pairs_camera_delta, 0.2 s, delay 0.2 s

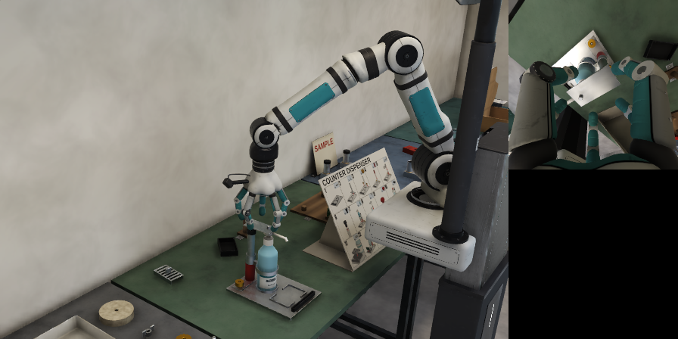R 21 137 1613, -2 93 36, 61 -28 74, 82, tips 0 -49 146, 54 -17 146, 28 39 146, -29 39 146, -54 -17 146. Base. Camera 943, 3 -93 -37

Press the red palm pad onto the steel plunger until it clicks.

position x=+0 y=-6 z=+1 rotation rx=-0.9 ry=-0.4 rz=+1.0 grip=-7 thumb thumb_x=+0 thumb_y=+4 thumb_z=+0 index index_x=-6 index_y=+2 index_z=+0 middle middle_x=-3 middle_y=-4 middle_z=+0 ring ring_x=+3 ring_y=-4 ring_z=+0 little little_x=+6 little_y=+2 little_z=+0 | base forward=+0 left=+0 turn_left=+0.0
